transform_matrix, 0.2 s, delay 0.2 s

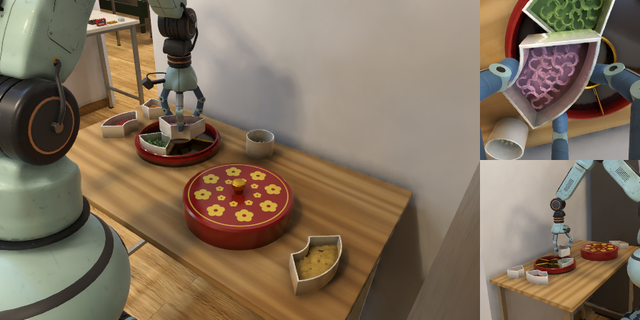R 424 132 109, -1 1 -100, 78 63 0, 70, tips 0 -52 146, 34 20 146, -33 19 146. Base. Camera -227 -514 556, 69 48 -54, 58 -81 3
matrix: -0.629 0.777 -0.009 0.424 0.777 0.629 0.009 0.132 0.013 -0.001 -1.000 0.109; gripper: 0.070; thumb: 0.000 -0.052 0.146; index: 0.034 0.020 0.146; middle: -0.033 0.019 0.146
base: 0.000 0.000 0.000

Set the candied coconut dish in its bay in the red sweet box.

matrix: -0.037 0.999 0.002 0.469 0.999 0.037 0.007 0.125 0.007 0.002 -1.000 0.110; gripper: 0.055; thumb: 0.000 -0.042 0.145; index: 0.030 0.012 0.144; middle: -0.030 0.012 0.144
